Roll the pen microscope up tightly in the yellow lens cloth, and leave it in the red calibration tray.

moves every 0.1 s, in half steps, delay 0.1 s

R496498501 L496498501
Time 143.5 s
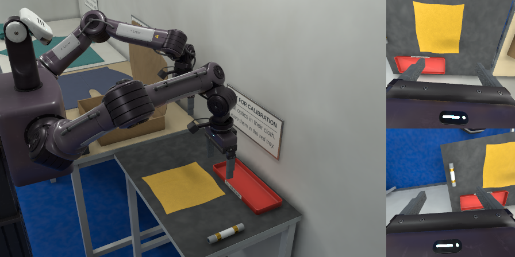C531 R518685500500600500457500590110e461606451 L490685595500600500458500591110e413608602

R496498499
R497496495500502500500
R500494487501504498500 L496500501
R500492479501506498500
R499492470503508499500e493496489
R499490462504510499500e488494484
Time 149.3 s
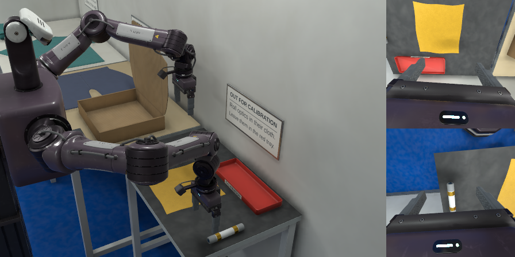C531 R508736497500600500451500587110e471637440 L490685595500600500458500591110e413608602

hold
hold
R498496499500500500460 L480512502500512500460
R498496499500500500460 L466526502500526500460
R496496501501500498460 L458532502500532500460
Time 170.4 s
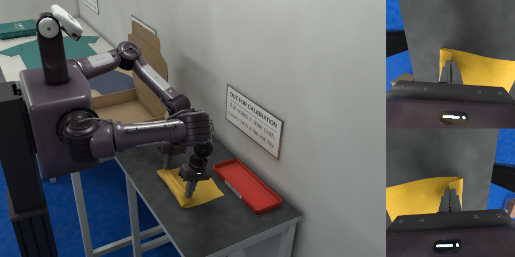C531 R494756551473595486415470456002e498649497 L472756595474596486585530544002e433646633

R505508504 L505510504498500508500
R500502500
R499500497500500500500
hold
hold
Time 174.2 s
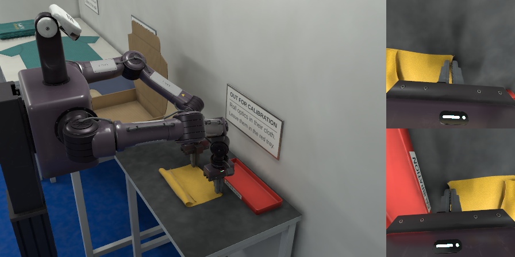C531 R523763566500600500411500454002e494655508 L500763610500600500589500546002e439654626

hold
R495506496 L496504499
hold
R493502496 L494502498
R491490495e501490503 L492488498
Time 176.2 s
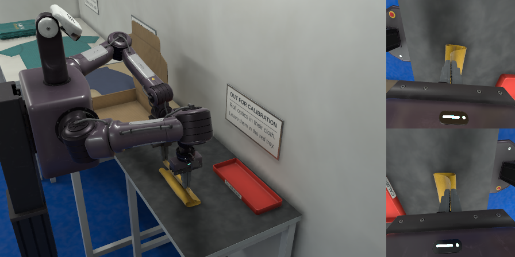C531 R490743549501600500411501454002e498639484 L467743592500600500589500546002e424639641

R433536465 L433536465e504526501
R448536473 L448538471e507526498
R458540479 L458540479e507524498
R467538484 L465538483
R473532485 L473532485
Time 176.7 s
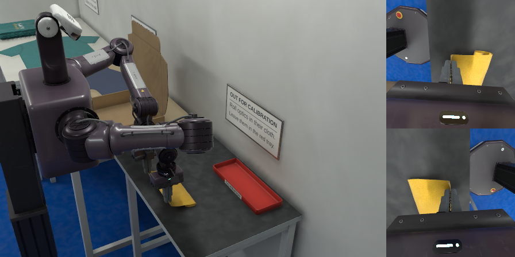C531 R474754541500600500411500454002e499646483 L452754584500600500589500546002e425646642

R478524489 L478524489
R487512494 L487512494
hold
hold
hold
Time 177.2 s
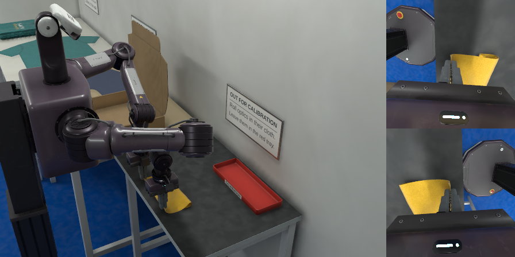C531 R471759539500600500411500454002e499650483 L448758582500600500589500546002e426650641

hold
R498500499500500500540 L498500499500500500519
R498500499500500500540
R498498499500500500540
R498498499500500500540
hold
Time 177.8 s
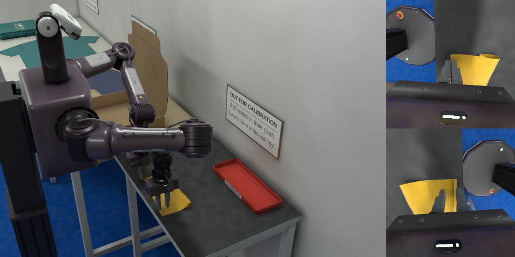C531 R471758539500600500411500454029e499650483 L448759582500600500589500546009e426650641

hold
L500498500
hold
L498498499
R497484497 L494486498
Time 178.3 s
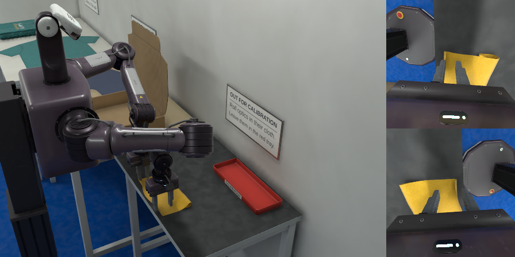C531 R471759539500600500411500454048e499650483 L448758583500600500589500546021e426650641

R493462496 L492464498
R495454515499500502500 L501454509
R503460543496500505500 L516458528
R517474568495500509500 L533472550
R526486585494500513500 L544486562e473480519
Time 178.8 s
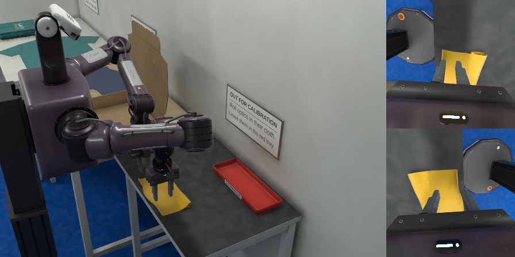C531 R471749545497600498411497454048e499645485 L450749586500600500589500546021e422645644

R528492592492500512500 L547492565e479484512
R526494592494500513500e483502589 L548492563e482488511
R519506575495500509500 L546492562e490492505
R511524552496500505500 L546490562
R502540526499500504500 L546490560
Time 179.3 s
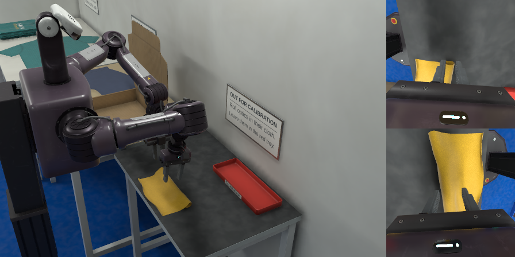C531 R478750568486599492412484455048e495646506 L464747605500600500589501546021e417641647

R498546506 L548492561
R495542496 L542494553
R494532494 L531494541
R495518494 L518494524
R497506497 L506496508
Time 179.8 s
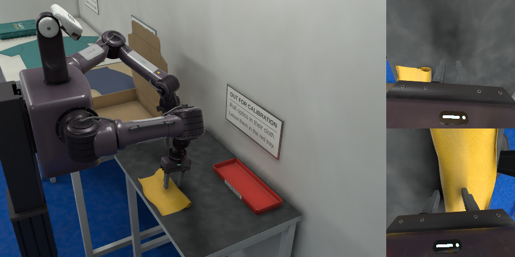C531 R478760570485598492413482455048e493653512 L475746620500600500589501546021e416640647

R499500497 L500498500
hold
hold
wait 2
R501498496 L500498494
hold
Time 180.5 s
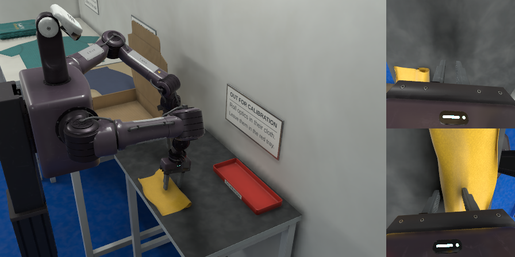C531 R478761570485599492412483455048e493654512 L476746620500600500589500546021e416640647

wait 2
R499498497500500500460
R499498497500500500460
R498498499500500500460
hold
R499498497500500500461
